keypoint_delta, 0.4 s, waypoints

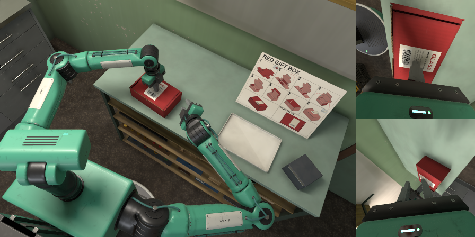R 80 898 536, -17 49 85, -39 76 -52, 30. L -55 968 668, 10 99 -8, 60 0 80, 0. Base. Camera 1060, 5 88 46, 100 -5 0

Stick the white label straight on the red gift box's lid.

R500501501498499499499499499 L494499491500500501500500501 B500500500
